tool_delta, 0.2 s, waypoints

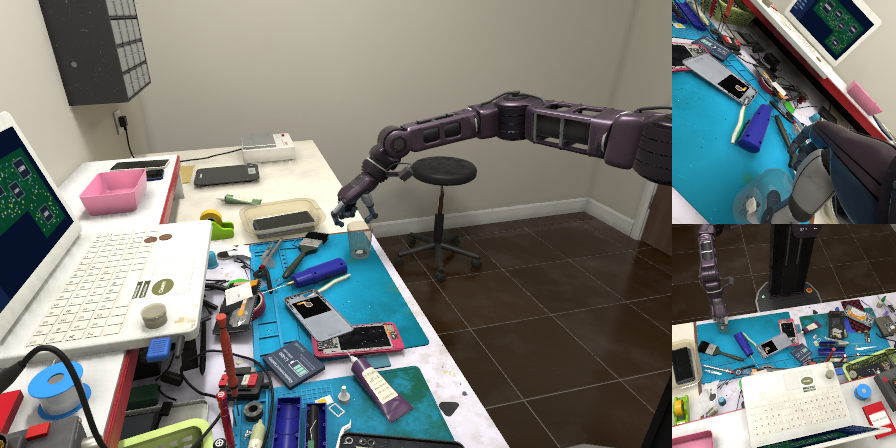R 29 431 872, 0 100 0, -95 0 -30, 32, tips 13 9 92, 13 70 93, 6 37 63, -8 34 56, -18 33 50. Camera 1281, -1 44 90, 100 3 0

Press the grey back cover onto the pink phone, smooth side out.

R530539492500501498505t500495505i500507507m500500500r500500500l500500500
